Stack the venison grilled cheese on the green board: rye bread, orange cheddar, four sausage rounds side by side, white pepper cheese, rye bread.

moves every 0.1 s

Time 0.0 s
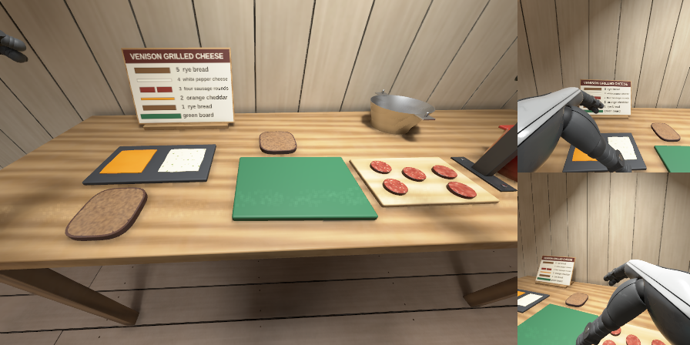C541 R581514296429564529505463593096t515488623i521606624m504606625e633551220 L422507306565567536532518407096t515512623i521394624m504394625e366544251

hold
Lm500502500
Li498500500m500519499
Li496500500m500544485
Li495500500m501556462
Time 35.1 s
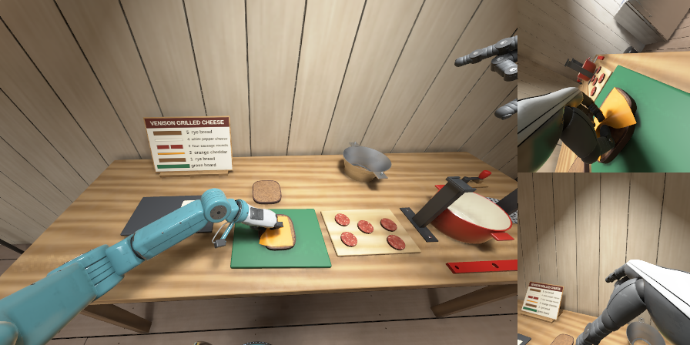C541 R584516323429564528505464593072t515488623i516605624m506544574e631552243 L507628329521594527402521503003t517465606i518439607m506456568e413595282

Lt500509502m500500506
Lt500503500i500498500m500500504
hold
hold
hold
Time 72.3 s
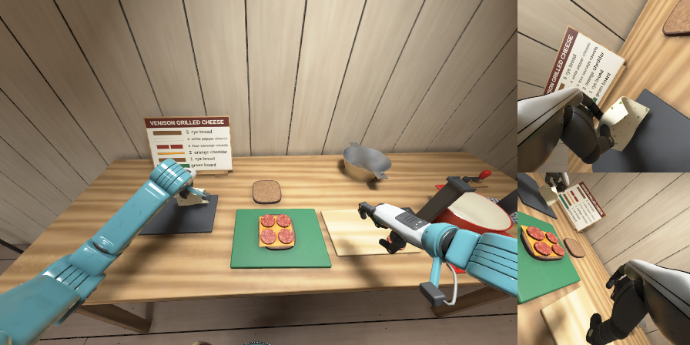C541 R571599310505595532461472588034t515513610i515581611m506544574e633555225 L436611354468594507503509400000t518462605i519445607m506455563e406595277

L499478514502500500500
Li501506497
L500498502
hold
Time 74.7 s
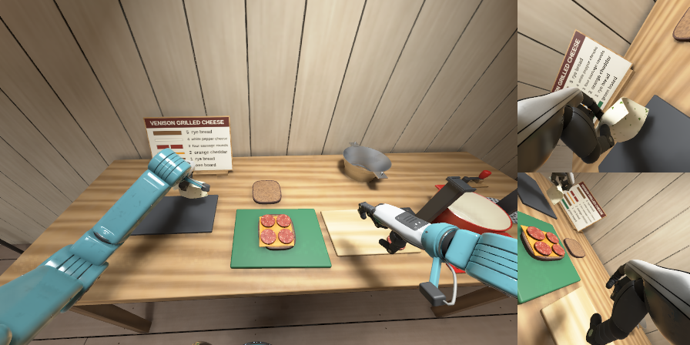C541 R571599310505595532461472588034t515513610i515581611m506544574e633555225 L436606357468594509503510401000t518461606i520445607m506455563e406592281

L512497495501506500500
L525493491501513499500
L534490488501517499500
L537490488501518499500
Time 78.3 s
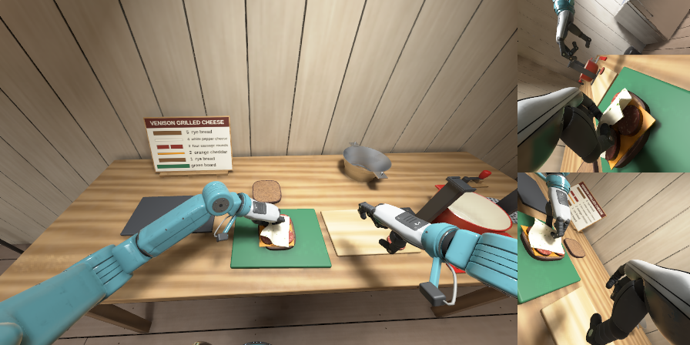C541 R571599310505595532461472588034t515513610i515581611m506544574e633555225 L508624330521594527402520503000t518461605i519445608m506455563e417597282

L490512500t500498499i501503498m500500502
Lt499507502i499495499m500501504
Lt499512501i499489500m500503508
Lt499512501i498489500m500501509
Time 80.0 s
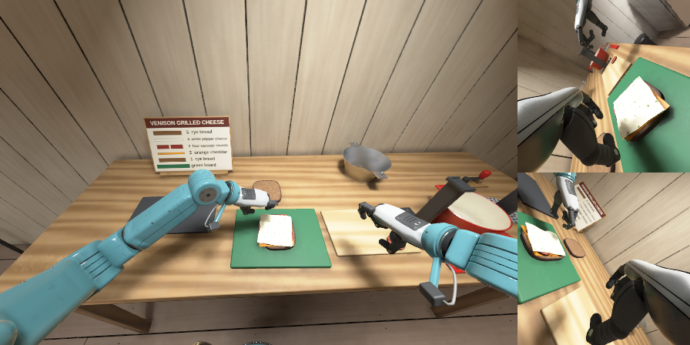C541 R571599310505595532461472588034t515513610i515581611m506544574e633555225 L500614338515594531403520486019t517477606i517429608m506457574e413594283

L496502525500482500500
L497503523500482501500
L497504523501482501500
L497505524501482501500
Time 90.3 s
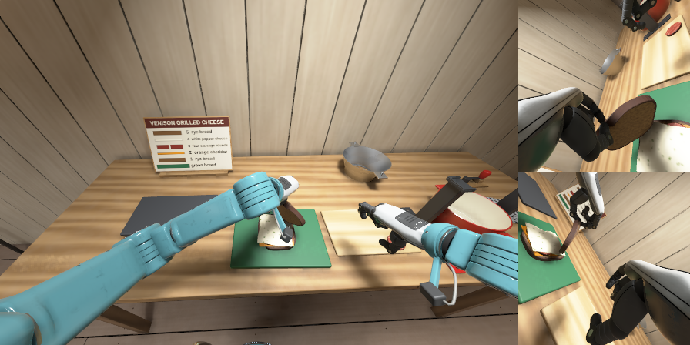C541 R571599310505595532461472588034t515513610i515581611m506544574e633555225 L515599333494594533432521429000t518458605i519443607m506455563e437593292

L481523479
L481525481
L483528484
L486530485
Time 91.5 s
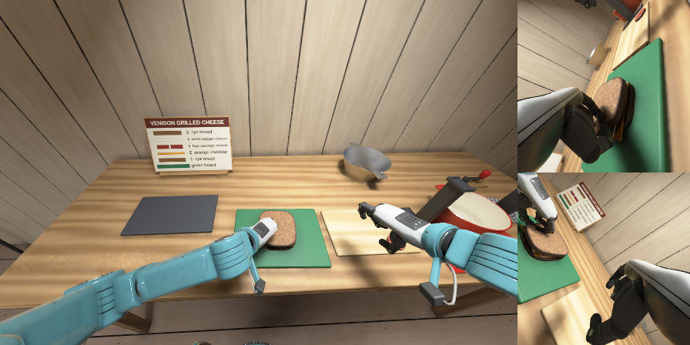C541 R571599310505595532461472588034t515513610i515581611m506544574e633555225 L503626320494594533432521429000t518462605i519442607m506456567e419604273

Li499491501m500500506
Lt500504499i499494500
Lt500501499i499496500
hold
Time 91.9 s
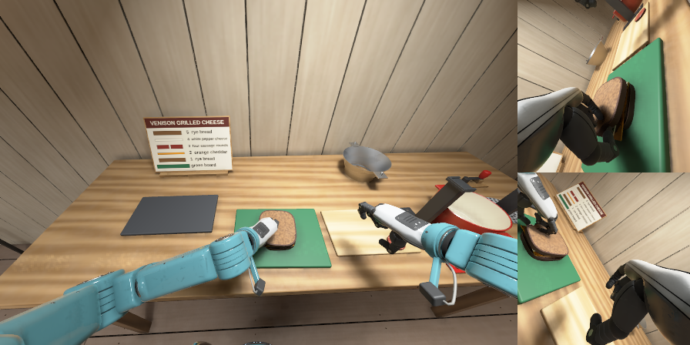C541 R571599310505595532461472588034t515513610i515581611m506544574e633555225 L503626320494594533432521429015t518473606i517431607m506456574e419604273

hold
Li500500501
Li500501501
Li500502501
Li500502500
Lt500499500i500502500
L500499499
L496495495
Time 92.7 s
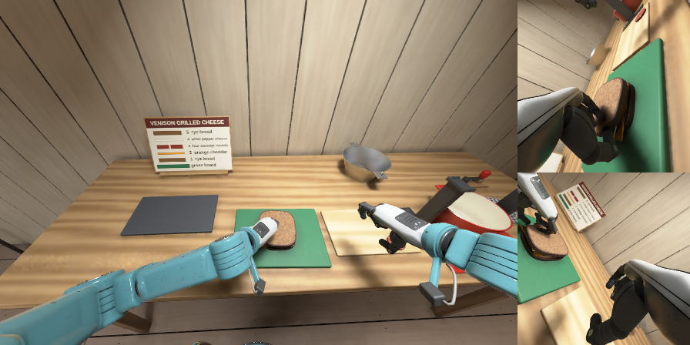C541 R571599310505595532461472588034t515513610i515581611m506544574e633555225 L503626320494594533432521429013t518473607i517433608m506456574e419604273

L492489491
L490480491e493495504
L491473494e496493509
L493467506500502499500e496489515
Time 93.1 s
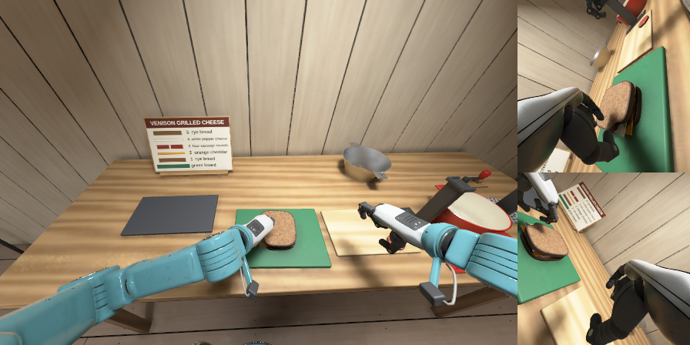C541 R571599311505595532461472588034t515513610i515581611m506544574e633555225 L499618317494594533432521430013t518473607i517433608m506456574e417602275

L492465518499504498500e492484520
L486466527499506496500
L480468530499508495500
L471471520499508495500
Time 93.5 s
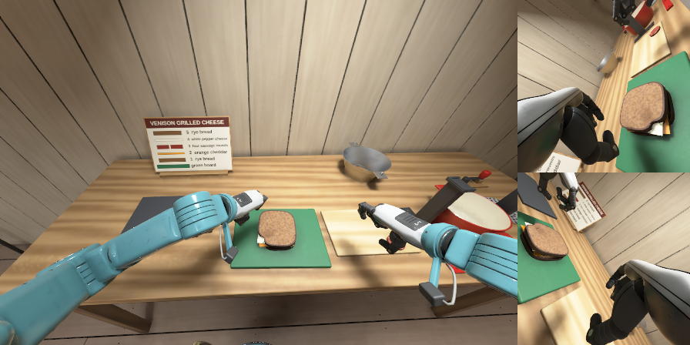C541 R571599310505595532461472588034t515513610i515581611m506544574e633555225 L492603328503595532427524436013t518473607i517433608m506456574e410594282

L464474506499508495500
L461480490499507496500
L464486480499505496500
L473492479499504497500
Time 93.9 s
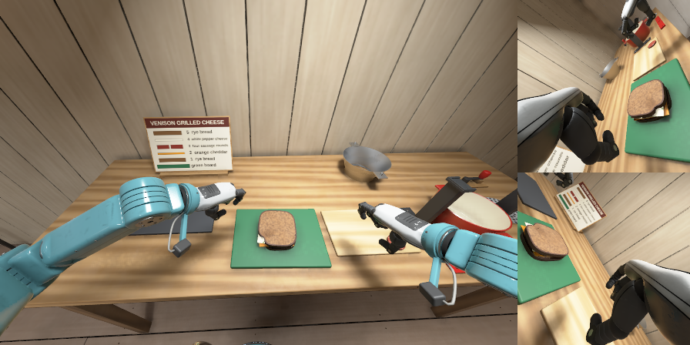C541 R571599311504595532461472588034t515513610i515581611m506544574e633555225 L478595323511594531423528443013t518473607i517433608m506456574e391583276

L482496486
L491498494499501500500
L497500498
hold
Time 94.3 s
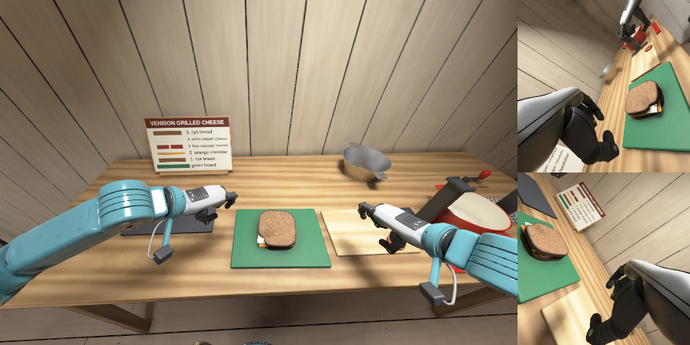C541 R571599310505595532461472588034t515513610i515581611m506544574e633555225 L474594320513595530422528444013t518473607i517433608m506456574e384579271

hold
hold
hold
hold
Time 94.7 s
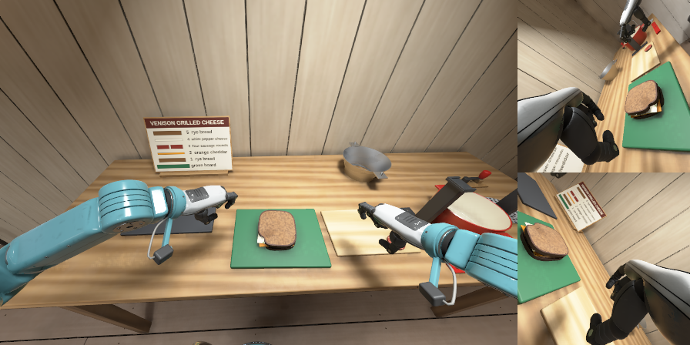C541 R571599311505595532461472588034t515513610i515581611m506544574e633555225 L474594320512595530422528444013t518473607i517433608m506456574e384579271

hold
hold
hold
hold
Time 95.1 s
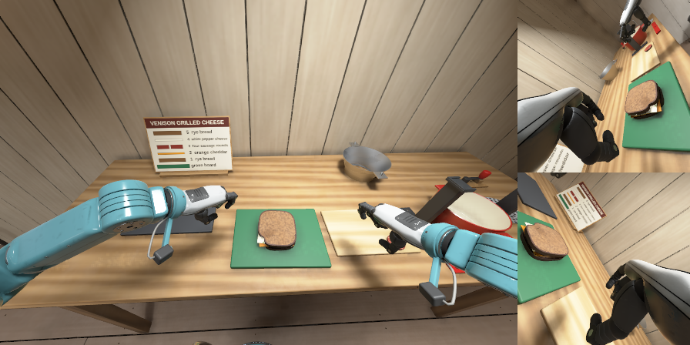C541 R571599311505595532461472588034t515513610i515581611m506544574e633555225 L474594320512595530422528444013t518473607i517433608m506456574e384579271

done
